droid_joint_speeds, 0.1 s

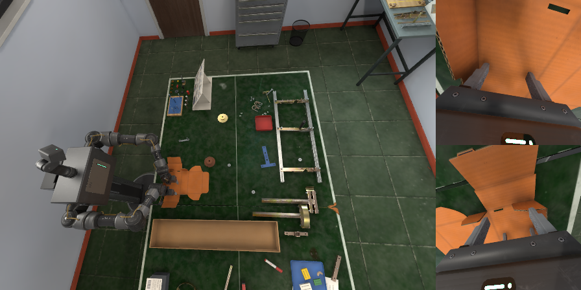R joints 89 6 -117 88 -63 0 84, 500 -73 74, -1 0 -100, -100 3 1, 84. L joints 75 8 -106 82 -60 -9 70, 492 27 16, 0 -17 -98, 100 -3 0, 79. Torso joints 762. Base. Camera 1055 -253 1584, -10 37 -93, 99 0 -10

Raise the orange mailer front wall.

[0.04, 0.06, 0.05, 0.29, -0.06, -0.09, 0.20, 0.23, 0.00, 0.00, 0.00, 0.00, 0.00, 0.00, 0.00, 0.28, 0.001, 0.000, 0.000, 0.00]
